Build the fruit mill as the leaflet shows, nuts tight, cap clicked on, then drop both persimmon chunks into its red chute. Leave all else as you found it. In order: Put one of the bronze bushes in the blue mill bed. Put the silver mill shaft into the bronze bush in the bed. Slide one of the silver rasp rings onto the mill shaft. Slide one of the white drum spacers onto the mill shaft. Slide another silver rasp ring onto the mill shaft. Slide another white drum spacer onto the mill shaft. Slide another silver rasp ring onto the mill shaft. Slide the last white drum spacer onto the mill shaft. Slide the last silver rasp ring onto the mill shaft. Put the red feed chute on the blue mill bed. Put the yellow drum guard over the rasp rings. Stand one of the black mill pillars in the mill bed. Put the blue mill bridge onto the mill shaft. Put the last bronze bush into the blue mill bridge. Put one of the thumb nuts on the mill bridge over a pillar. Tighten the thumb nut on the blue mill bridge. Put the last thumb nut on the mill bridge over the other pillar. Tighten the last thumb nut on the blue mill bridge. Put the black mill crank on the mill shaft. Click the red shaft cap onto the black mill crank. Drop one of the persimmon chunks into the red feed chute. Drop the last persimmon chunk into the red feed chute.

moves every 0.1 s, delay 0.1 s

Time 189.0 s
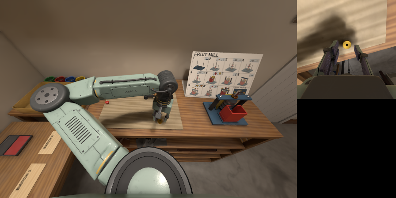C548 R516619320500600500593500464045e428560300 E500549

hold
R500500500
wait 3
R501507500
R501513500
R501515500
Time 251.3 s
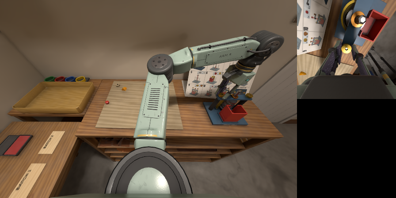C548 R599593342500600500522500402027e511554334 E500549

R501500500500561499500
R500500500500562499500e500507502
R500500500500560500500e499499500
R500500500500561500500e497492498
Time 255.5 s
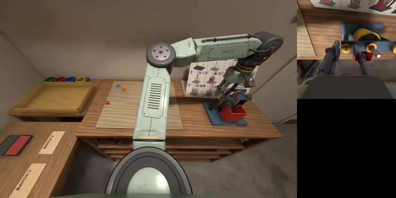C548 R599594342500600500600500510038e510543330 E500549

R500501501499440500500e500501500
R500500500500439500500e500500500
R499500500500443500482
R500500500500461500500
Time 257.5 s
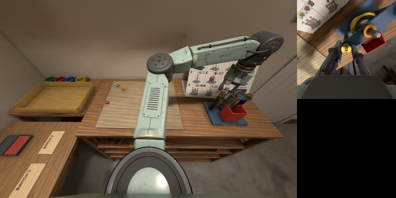C548 R599594342500600500569500428027e511553333 E500549

R500500500500561500500e498496499
R500500500500561500500e499495499
R500500500500561500500e499501500
R499500500500561500500
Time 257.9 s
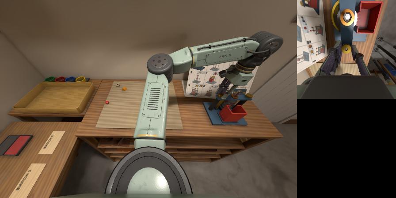C548 R599594342500600500490500401027e511553334 E500549

R499500500500561500500e498496499
R500500500500560500500e499495499
R500500501500560500500e500501500
R500500501500561500500e501505501
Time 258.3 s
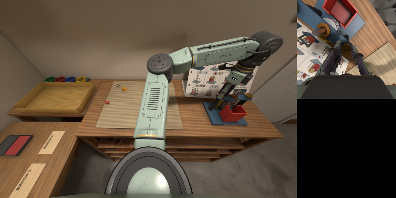C548 R599594342500600500417500445027e511553334 E500549

R500500501500560500500e499496499
R500500501500560500500e499496499
R500500501500561500500
R500500501500561499500e501507502
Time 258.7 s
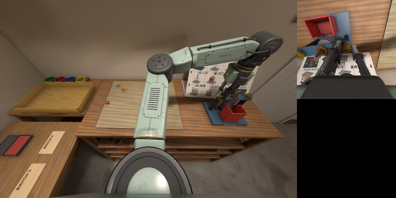C548 R599594342500600500404500528027e511553334 E500549

R501500501500561499500
R501500501500557499511e500505501
R501500501500539500500
R501500500500518500500
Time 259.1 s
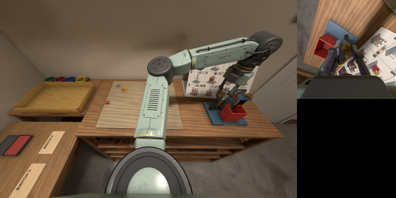C548 R599594342500600500455500589030e512556334 E500549

R500500499500505500500
hold
hold
hold
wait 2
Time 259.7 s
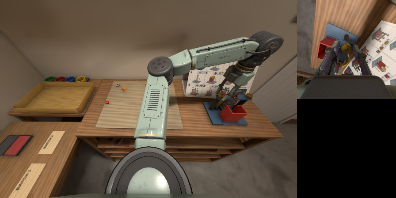C548 R599594342500600500463500593038e512556334 E500549

R500500500500485500500
R500500500500469500500e498494499
R500500500500456500500e495481496
R500500500500447500500e496479495
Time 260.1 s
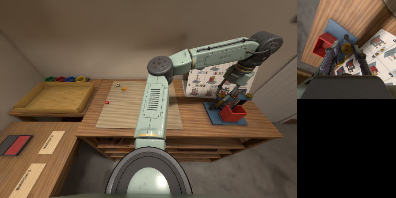C548 R599594342500600500438500578038e512556334 E500549

R499499500500442500500e497485496
R500500500500442500500e497488496
R500500500500442500500e497494498
R500500500500442500500
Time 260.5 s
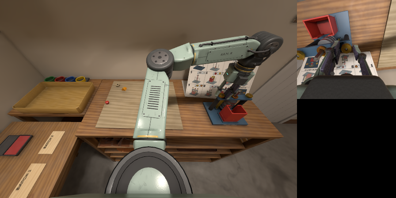C548 R599594342500600500400500509038e510548332 E500549

R500500500500442500500e498494498
R500500500500442500500
R500499499500442500500e498488496
R500500499500441500500
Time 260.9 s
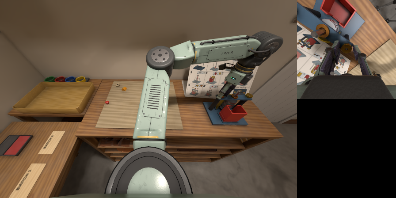C548 R599594342500600500426500432038e510546332 E500549

R501500500500441500500
R501500500500443499500e500501500
R500500500500443500500
R500500500499442500500
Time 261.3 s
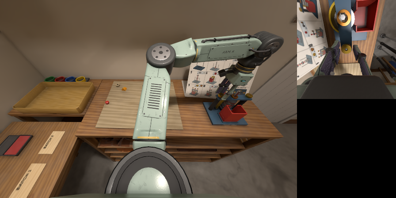C548 R599594342501600500501500400038e510543330 E500549

R500499500499442500500e500500500
R500500500500442500500e501504502
R500501501500443500500
R500500500500443500500e500501501
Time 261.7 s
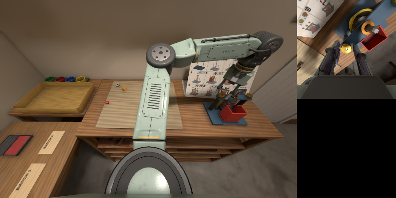C548 R599594342500600500575500434038e510543330 E500549

R500500500500442500500
R500500500500442500500
R500500501500443500500e500501500
R500500501500443500500
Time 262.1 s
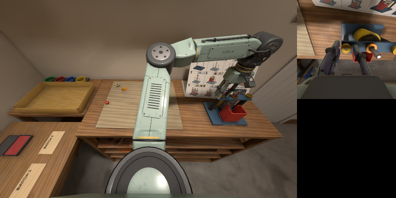C548 R599594342500600500599500512038e510543330 E500549

R500501500500443500500
R500499500500446500482e500502501
R500499500500463500500
R500501500500483500500
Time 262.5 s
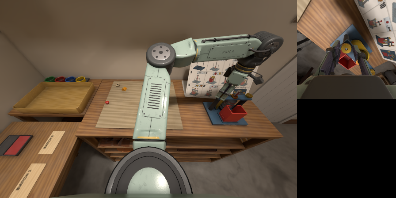C548 R599594342500600500562499578034e510543331 E500549

R500500500500495500500
hold
hold
R500500500500523500490
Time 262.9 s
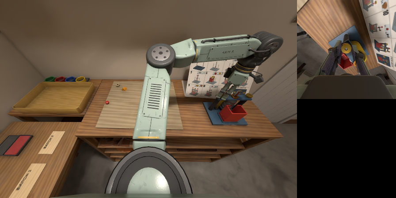C548 R599594342500600500556500583027e510544331 E500549

R500500500500545500500
R500500500500556500500e501512504
R500500500500557500500
R500500500500556500500e502510503
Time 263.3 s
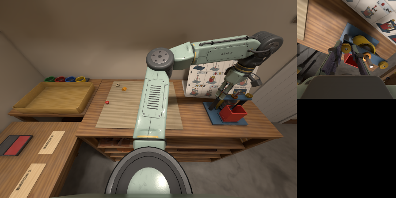C548 R599594342500600500594500535027e510547332 E500549

R500500500500556500500
R500500500500557500500e501508502
R500500500500556500500
R500500500500555500500e501508502
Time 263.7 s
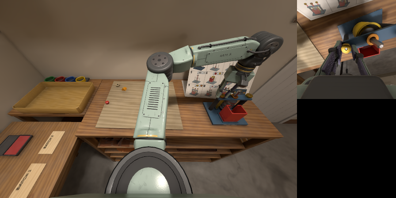C548 R599594342500600500590500457027e511551333 E500549

R500500500500557500500
R500500500500556500500e500504501
R500500500500557499500e498494499
R500500500500556499500e498495499
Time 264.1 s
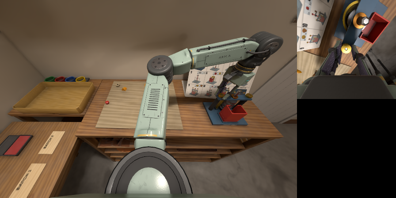C548 R599594341500600500531500405027e511555334 E500549

R500500500500557500500
R500500500500557500500e501506501
R501500500500556500500e500496499
R501500500500557500500e500495499
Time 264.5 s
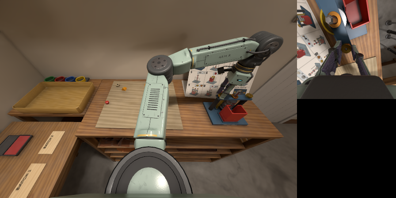C548 R599594342500600500452500412027e511555334 E500549

R500500500500557499500e498499500
R500500500500557499500
R500500500500555500500e500501500
R501500500500550500500e499492498
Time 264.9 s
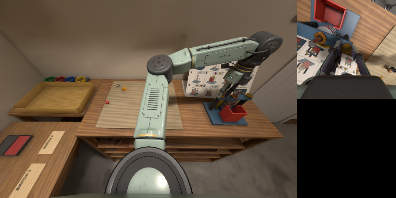C548 R599594342500600500403500474027e511554334 E500549

R501500500500543500500
R500500500500537500500
R500500500500533500500e500505501
R500500500500528500500
